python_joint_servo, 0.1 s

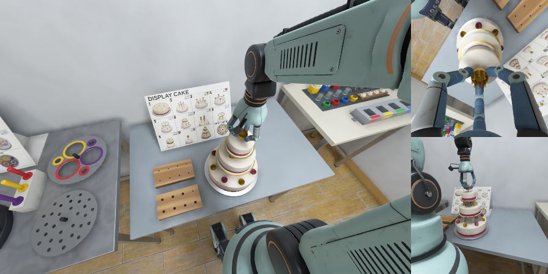R joints 3 -10 124 1 57 -15, 309 -17 318, 0 0 -100, 98 21 0, 28, tips 0 -22 146, 19 11 146, -19 11 146. Torso joints 249. Base. Camera 43 191 746, 55 -15 -82, -27 -96 0
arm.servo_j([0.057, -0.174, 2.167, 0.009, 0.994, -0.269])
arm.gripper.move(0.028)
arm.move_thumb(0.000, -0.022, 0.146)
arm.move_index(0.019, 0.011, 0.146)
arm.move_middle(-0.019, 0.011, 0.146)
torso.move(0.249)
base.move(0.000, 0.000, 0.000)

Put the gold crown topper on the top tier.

arm.servo_j([0.057, -0.160, 2.178, 0.009, 0.970, -0.270])
arm.gripper.move(0.013)
arm.move_thumb(0.000, -0.014, 0.143)
arm.move_index(0.010, 0.006, 0.142)
arm.move_middle(-0.011, 0.005, 0.142)
